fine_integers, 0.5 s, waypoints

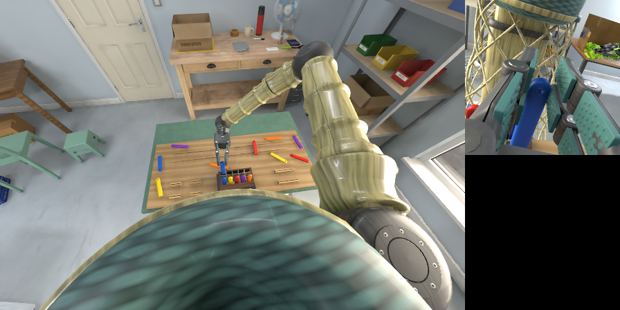R 499 -71 227, -97 24 -5, 24 97 -1, 21. Base. Head -15 57. Camera 118 -19 849, 53 -14 -83, -26 -97 0
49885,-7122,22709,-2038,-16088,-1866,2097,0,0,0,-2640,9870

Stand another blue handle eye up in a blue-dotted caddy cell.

48265,-6978,16900,-2554,-16207,-2326,0,3,0,0,-2634,9868
